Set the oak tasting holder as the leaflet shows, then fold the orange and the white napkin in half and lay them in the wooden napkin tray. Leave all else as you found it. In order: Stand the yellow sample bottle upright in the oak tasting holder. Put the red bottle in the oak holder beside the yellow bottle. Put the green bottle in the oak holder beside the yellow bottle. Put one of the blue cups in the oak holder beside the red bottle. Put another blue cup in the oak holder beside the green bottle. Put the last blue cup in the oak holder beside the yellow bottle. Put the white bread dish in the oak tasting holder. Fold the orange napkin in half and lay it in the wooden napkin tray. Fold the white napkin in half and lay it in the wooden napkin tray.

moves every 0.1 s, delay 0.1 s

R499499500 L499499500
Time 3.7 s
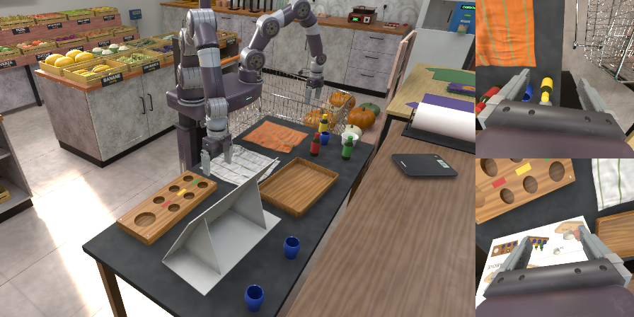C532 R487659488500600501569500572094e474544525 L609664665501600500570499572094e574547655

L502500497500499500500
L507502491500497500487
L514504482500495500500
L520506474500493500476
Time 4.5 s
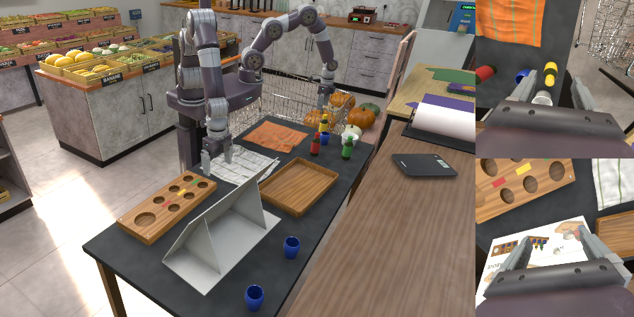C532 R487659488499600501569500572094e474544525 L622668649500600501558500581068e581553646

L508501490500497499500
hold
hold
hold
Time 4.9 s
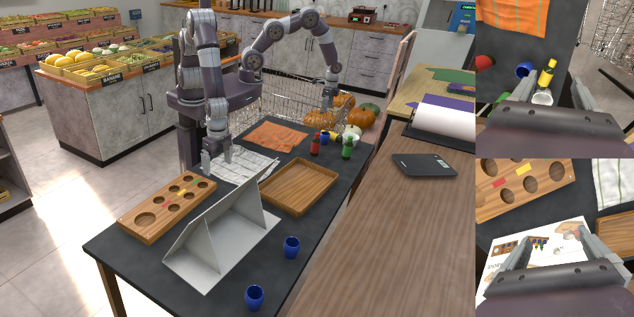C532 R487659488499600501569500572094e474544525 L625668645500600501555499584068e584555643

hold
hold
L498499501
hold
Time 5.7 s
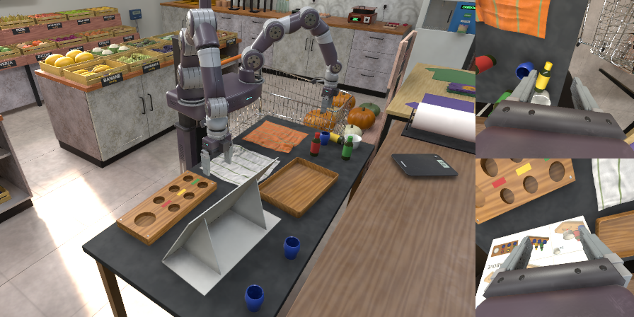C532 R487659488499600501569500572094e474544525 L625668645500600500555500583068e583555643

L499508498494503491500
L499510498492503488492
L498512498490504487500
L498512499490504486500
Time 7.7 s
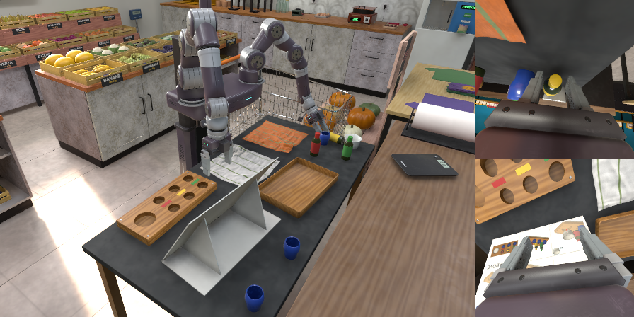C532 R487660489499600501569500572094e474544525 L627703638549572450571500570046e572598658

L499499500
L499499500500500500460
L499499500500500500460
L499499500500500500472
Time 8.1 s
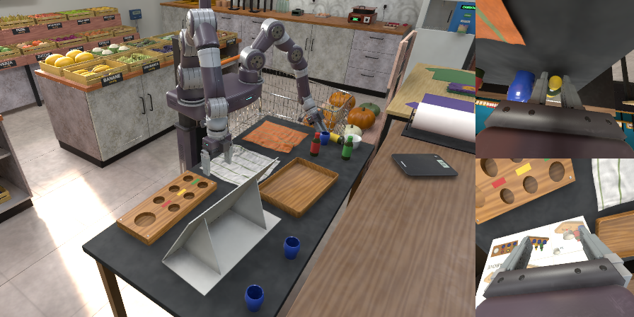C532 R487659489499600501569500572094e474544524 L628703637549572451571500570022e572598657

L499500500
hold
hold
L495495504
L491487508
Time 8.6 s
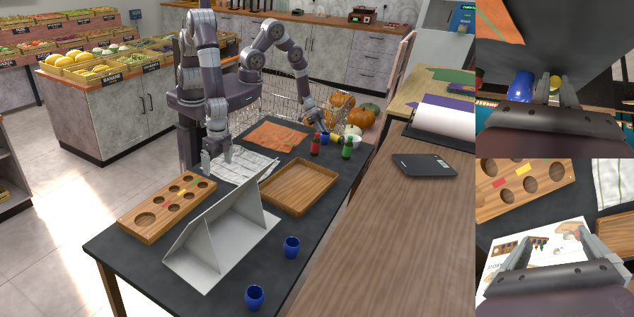C532 R487660489499600501569500572094e474544524 L627703638549572451571500570022e572598657

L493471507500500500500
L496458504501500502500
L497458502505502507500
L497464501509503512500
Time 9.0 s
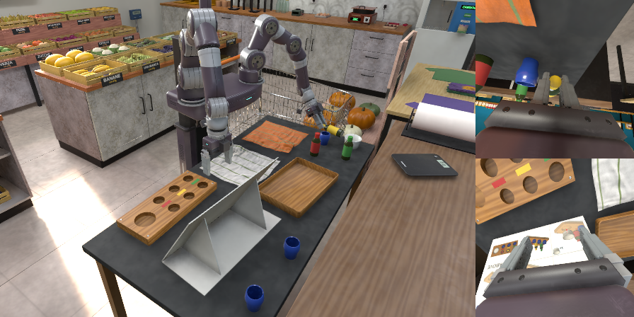C532 R487659489499600501569500572094e474544525 L625690640546575453571500570022e569587658

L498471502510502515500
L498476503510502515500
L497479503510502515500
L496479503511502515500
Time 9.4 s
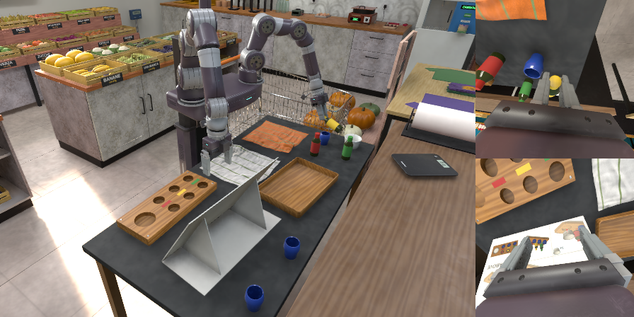C532 R487660488499600501569500572094e474544524 L623679641527590465573505568022e572570654

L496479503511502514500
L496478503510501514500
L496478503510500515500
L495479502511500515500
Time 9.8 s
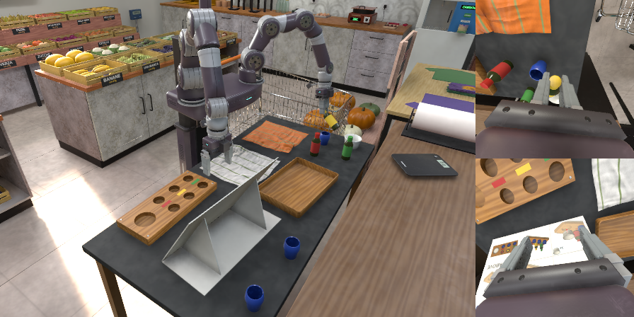C532 R487660489499600501569500572094e474544525 L621671642505598480573510568022e579558649

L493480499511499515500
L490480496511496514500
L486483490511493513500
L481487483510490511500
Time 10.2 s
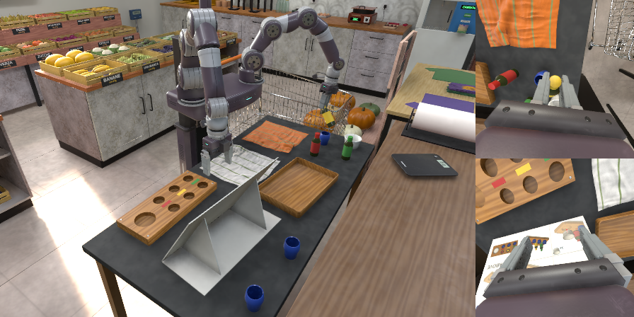C532 R487659489499600501569500572094e474544525 L618663641484599496567514573022e581555643

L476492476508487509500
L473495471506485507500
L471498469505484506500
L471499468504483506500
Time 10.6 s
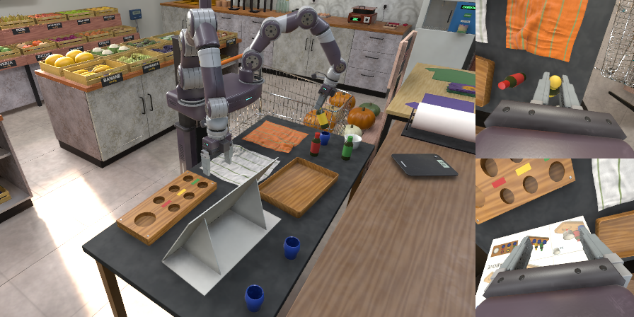C532 R487660488499600501569500572094e474544525 L608661630471596503549512586022e580553634

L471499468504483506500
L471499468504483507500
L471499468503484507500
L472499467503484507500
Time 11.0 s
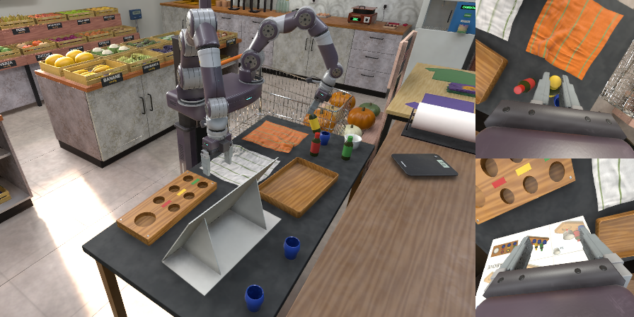C532 R487660488499600501569500572094e474544525 L595661616462592502525509596022e577553627

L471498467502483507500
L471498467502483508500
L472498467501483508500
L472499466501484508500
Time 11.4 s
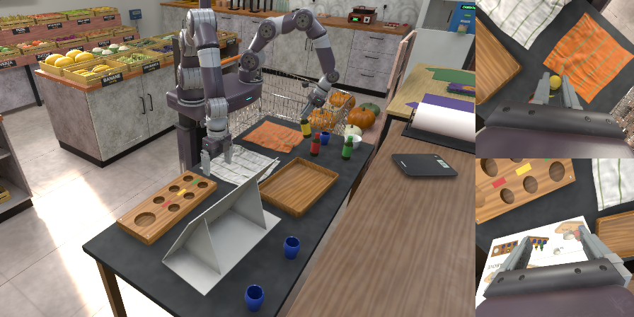C532 R487660488499600501569500572094e474544525 L583661601452588495501506600022e575553620

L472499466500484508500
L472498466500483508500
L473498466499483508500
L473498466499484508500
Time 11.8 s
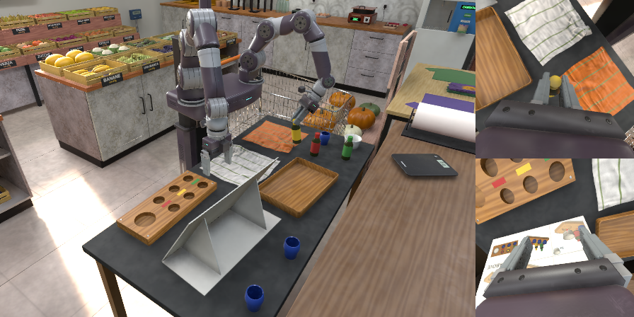C532 R487660488499600501569500572094e474544525 L571661587445582484476503597022e573554614

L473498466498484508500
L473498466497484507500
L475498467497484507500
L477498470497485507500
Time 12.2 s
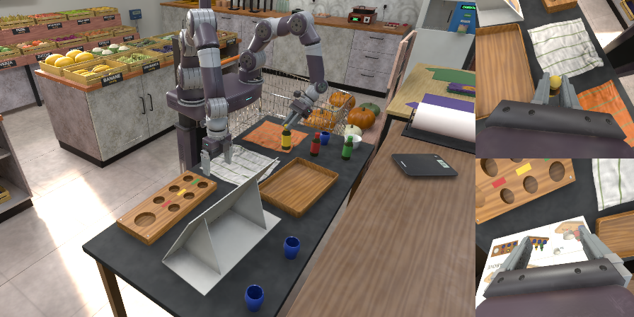C532 R487660488499600501569500572094e474544525 L559661572441575469454501589022e570555608

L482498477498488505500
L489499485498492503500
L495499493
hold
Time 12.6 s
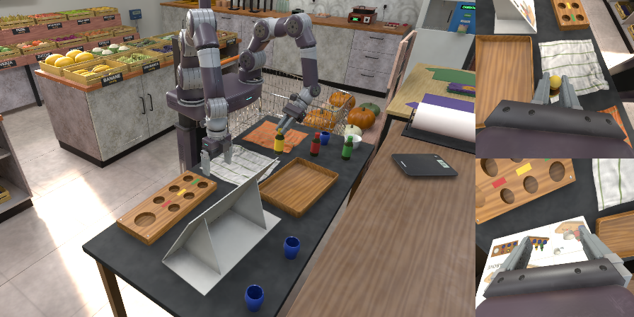C532 R487660488499600501569500572094e474544525 L552661563442570458442500581022e566557604

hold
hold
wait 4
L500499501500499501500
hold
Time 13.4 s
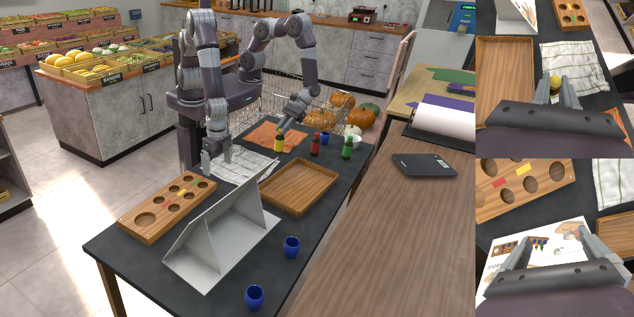C532 R487660488499600501569500572094e474544525 L552661562442570458442500581022e566557604

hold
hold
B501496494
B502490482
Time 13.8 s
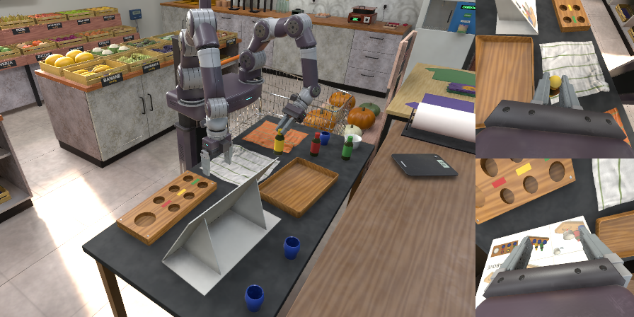C532 R487660488499600501569500572094e474544525 L552661562442569457441500581022e566557604

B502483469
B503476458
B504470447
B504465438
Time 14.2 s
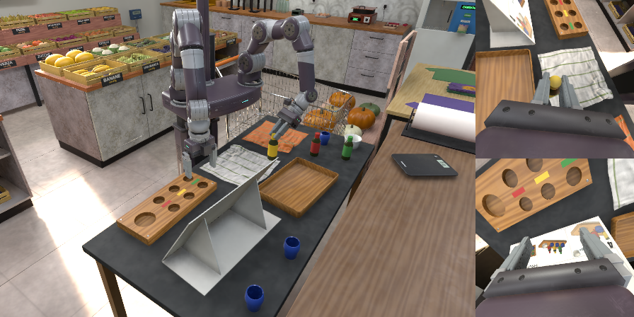C532 R469659482499600500576500564094e462544520 L542661548437569464450500586022e561557591

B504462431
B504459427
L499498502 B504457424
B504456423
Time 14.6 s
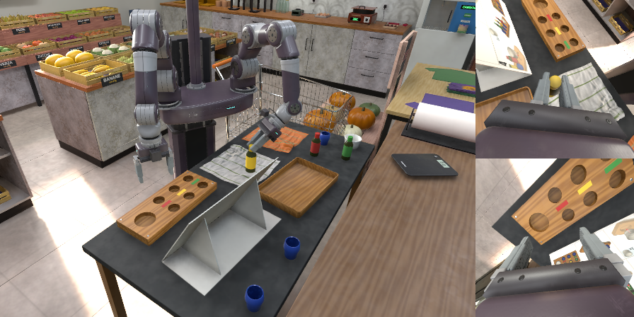C532 R430660474500600501588500547094e433544513 L515661524431569478469500595022e544557563

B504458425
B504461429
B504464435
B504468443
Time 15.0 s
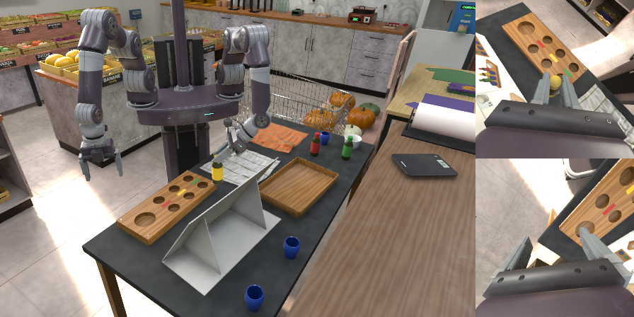C532 R387660474500600501596500526094e399544512 L481661504428569494491499600022e518557536

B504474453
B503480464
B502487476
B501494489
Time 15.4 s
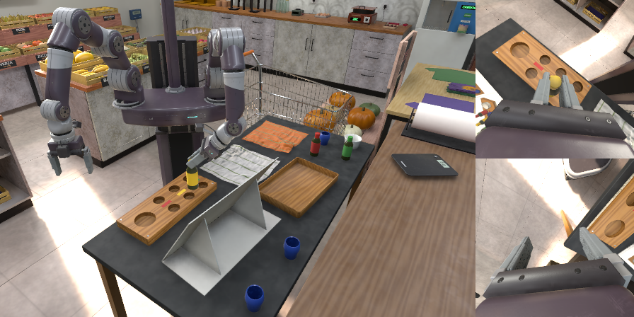C532 R363660479500600501599500513094e377544515 L460661497428569503504500600022e499557522

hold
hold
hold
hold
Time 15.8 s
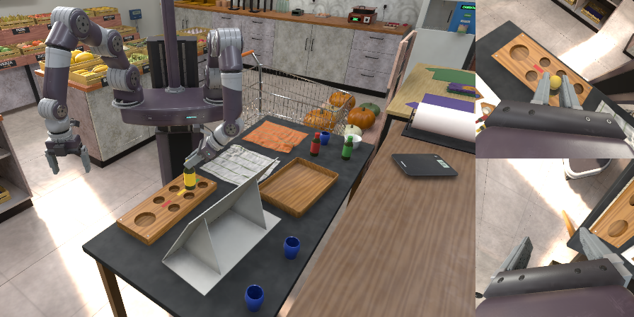C532 R362659480500600501599500513094e374544516 L459661496428569504505500600022e496557520

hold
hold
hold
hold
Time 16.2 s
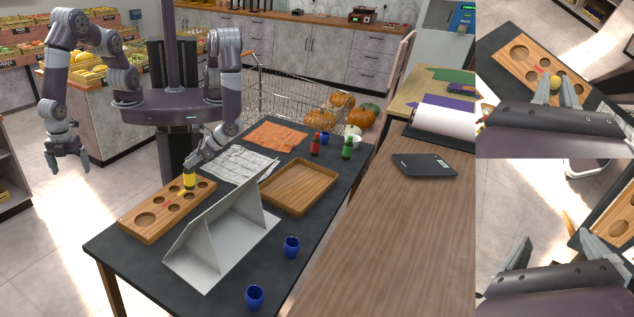C532 R361660480500600501599500512094e374544516 L458661496428569504505500600022e496557520

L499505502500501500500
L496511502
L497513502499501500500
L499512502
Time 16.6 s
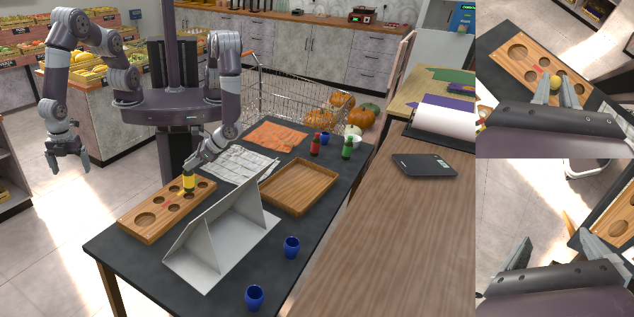C532 R362660480500600501599500512094e374544516 L457664496428569504506500600022e496559518

L500507502
hold
hold
hold
hold
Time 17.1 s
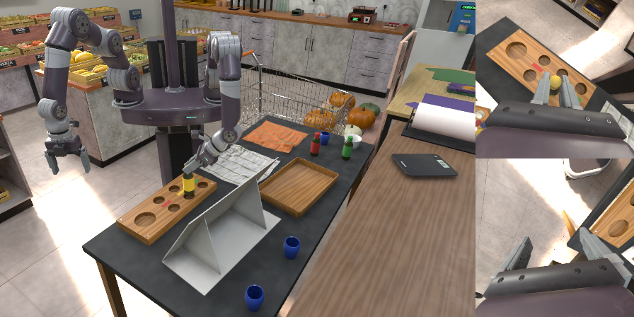C532 R362660480500600501599500512094e374544516 L457667497428569504506500600022e496562517

L500500499
L500501499
L500506500
L501510501
L501512501
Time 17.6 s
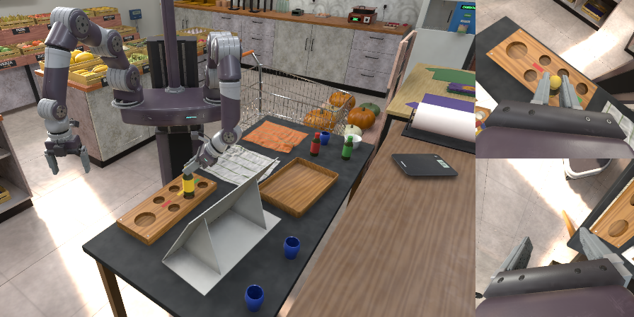C532 R362660480500600501599500512094e374544516 L457668496428569504506500600022e496563516

L501512501
L500511501
L500510501
hold
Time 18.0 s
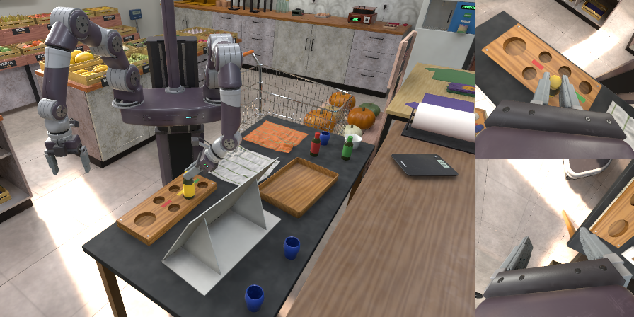C532 R362660480500600501599500512094e374544516 L457674496428569504506500600022e496568514

L501501501
hold
hold
L500500501500500499510
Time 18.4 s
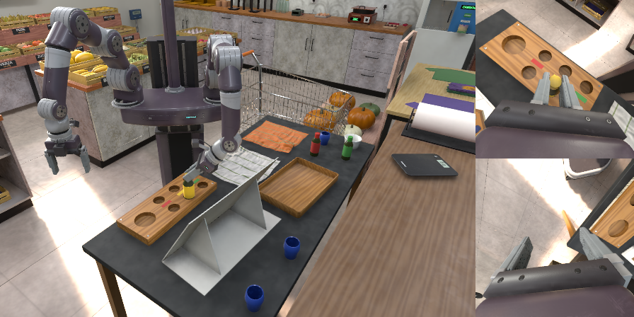C532 R361660480500600501599500512094e374544516 L457675496428569504506501600022e496570513

L500499501500500500534
L501498501500500500500
L501498501
L500498501
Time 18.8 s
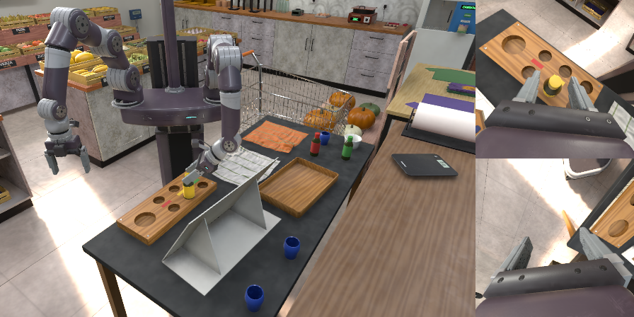C532 R362660479500600501599500512094e374544516 L457675496428569504506500600056e496569513

L500496501
L500488501
L501478501
L502465503
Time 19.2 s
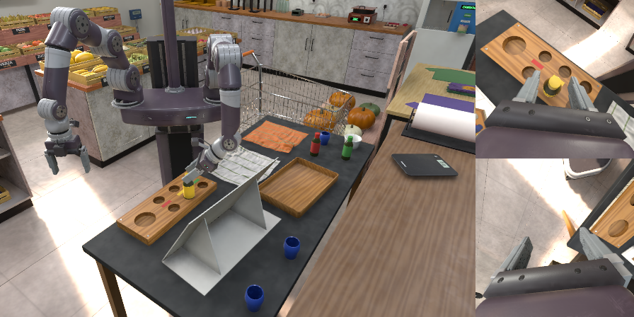C532 R362660480500600501599500512094e374544516 L457673496428569504506500600056e496567514

L506457505500501499500
L519462514500502497500
L532474523500504495500
L542489529500505494500
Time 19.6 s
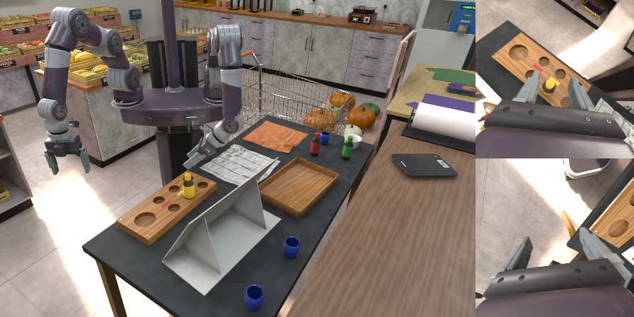C532 R361660480500600501599500513094e374544516 L461657499430571504507501600056e496553523

L546500532500505493500
L547505533500505493500
L547505533500506493500
L547505533499506492500
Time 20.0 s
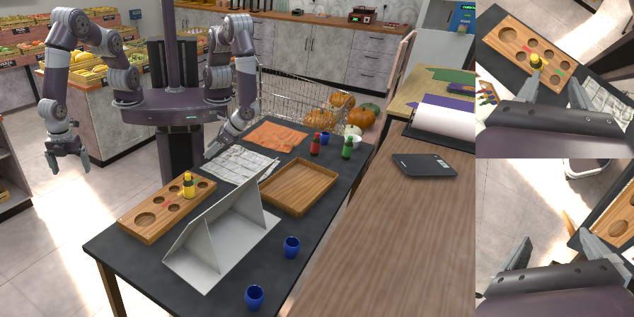C532 R362660480500600501599500512094e374544516 L480656511437578508513501599056e505548532

L547505533499506491500
L547505533499506492500
L547506533499506492500
L547506533499505492500
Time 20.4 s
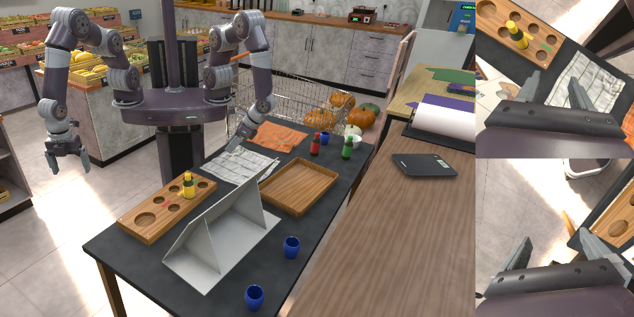C532 R362660480500600501599500512094e374544516 L500658525447584510521502598056e514546540

L548505532499505491500
L548505532499506491500
L547505533499506492507
L547505533499506492500
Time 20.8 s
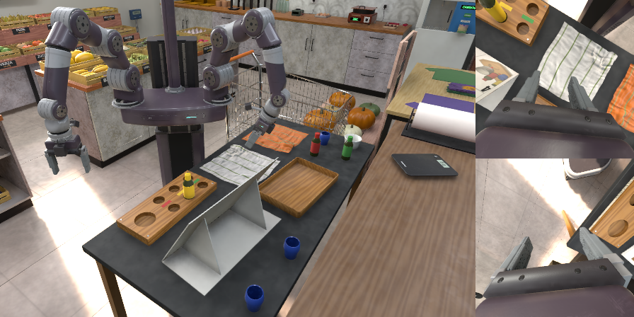C532 R362660480500600501599500512094e374544516 L521660538457590511528502596056e522546549

L548505532499506492510
L548505532498505492500
L548505532498505492500
L547505532498505492500
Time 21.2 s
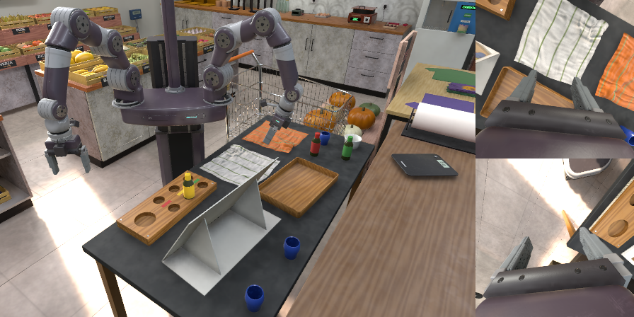C532 R362660480500600501599500512094e374544516 L542662551468594511535501594068e530547557

L547505532498506492500
L548505532498506492500
L548505532498505492500
L547505531497505492500
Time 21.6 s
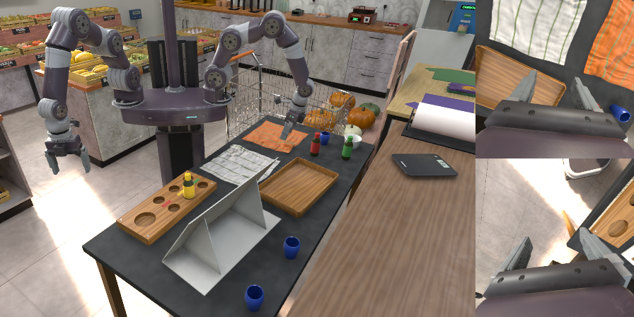C532 R362660480500600501599500512094e374544516 L562664564479597509542501591068e537551566

L548504531497505492500
L547504532497505492500
L547504531497505492500
L545505530497505492500
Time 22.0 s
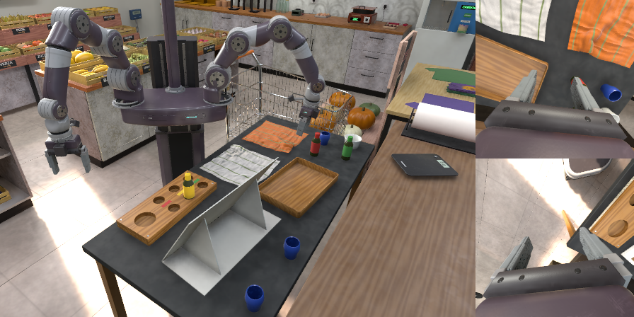C532 R362659480500600501599500512094e374544516 L583666577489599505549501587068e544556575

L542504528497505493500
L533503522497504495500
L522502515498502496500
L511501508
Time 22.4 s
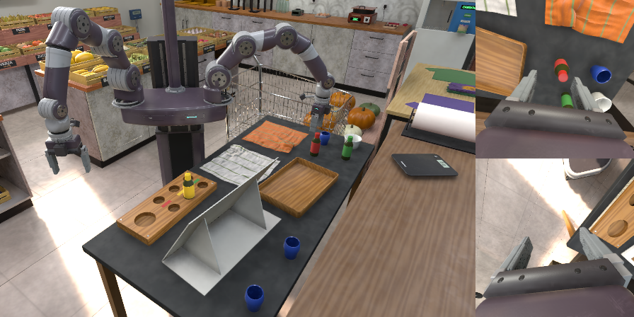C532 R362659480500600501599500512094e374544516 L600668588498600501554501584068e550564583

L503499503
hold
hold
hold
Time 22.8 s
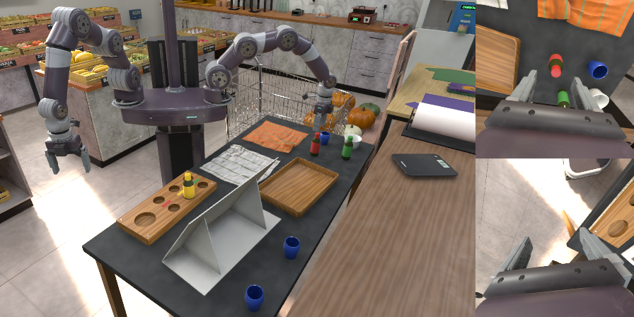C532 R362659480500600501599500512094e374544516 L603668590500600500555500584068e551566584

hold
L498499500
hold
L498499500
hold
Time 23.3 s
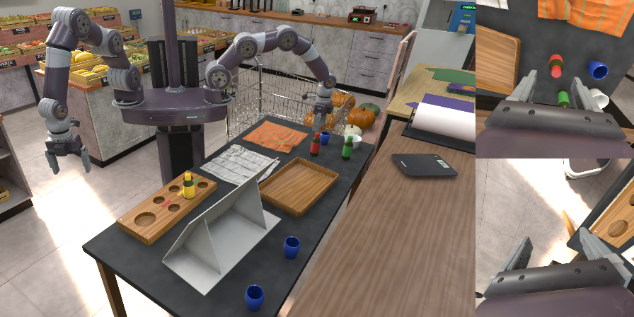C532 R362659480500600501599500512094e374544516 L603668590500600500555500584068e551565584

hold
L500507501
L501517503
L500528502
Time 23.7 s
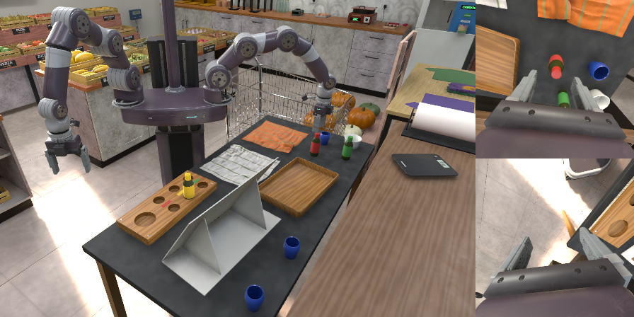C532 R362659480500600501599500512094e374544516 L603670590500600500555500584068e552566584

L500536501
L499538500
L499535500
L499526500
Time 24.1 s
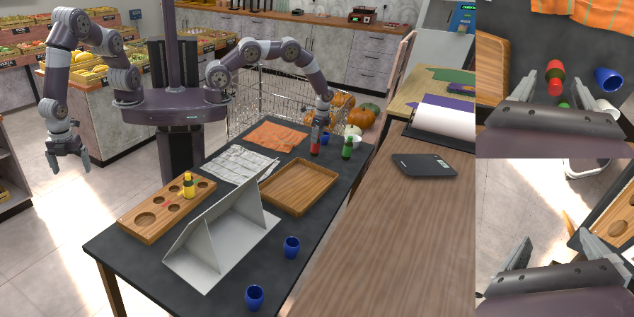C532 R362659480500600501599500512094e374544516 L603686591499600500555500584068e556577585

L498518501
L499508501
hold
hold
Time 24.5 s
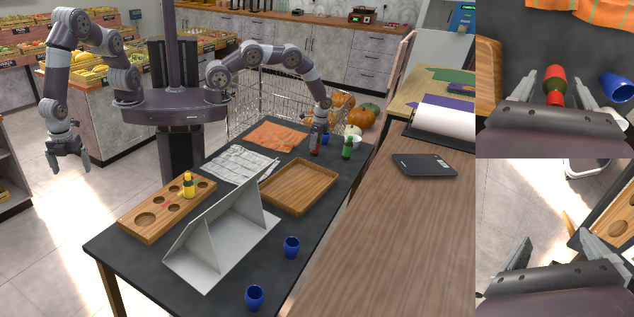C532 R362659480500600501599500512094e374544516 L603693591500600500555500584068e558584585

L499499500500500499460
L499499500500500500460
L499499500500500500460
L499499500500500500490
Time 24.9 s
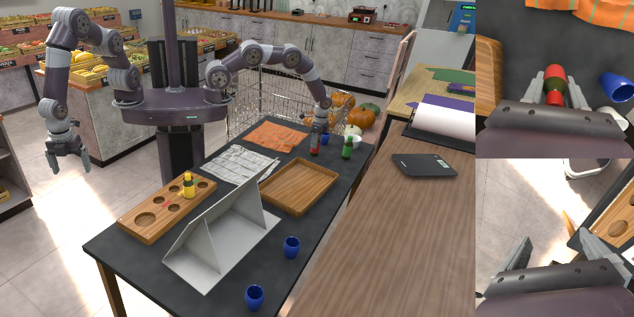C532 R362659480500600501599500512094e374544516 L603693591500600500555500584042e558584585

L499499500500500499490
L499499500500500500490
L500499500500500500500
hold
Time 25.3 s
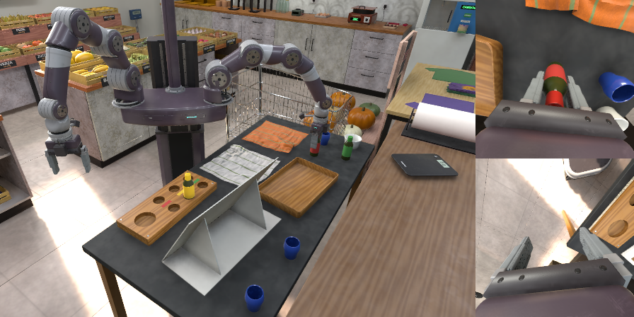C532 R362659480500600501599500512094e374544516 L603693591500600500555500584042e558584585

hold
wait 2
L499489500
L497478498
L489472487
